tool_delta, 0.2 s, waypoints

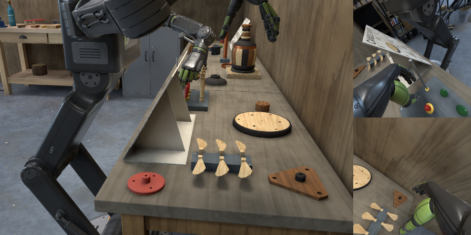R 174 89 790, 0 100 0, 99 0 -12, 96, tips 15 -12 123, 21 106 124, 4 106 125, -13 107 122, -28 104 102. L 36 347 1295, -20 97 12, 38 -4 93, 30, tips 15 -24 124, 24 -69 125, 6 -69 125, -10 -41 66, -21 -39 60. Base. Camera 464, 0 36 93, 100 -1 0

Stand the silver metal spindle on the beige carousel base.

R500500500 L504500501500500500499t500500500i500501501m500500500r500501500l500500500 B500500500
